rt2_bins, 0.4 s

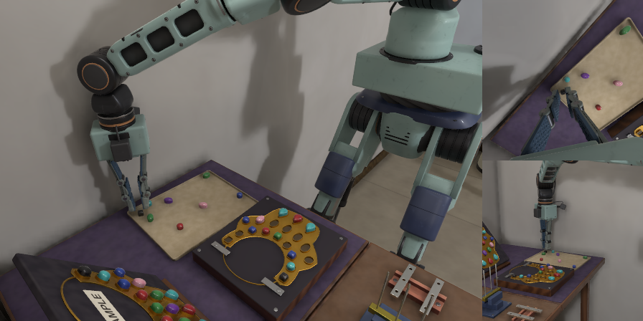R 601 -307 44, 0 0 -100, -85 53 0, 16. Base. Camera 843 246 494, -60 -59 -54, -69 72 -3

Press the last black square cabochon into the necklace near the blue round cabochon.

0 128 128 119 128 128 128 226 128 128 128
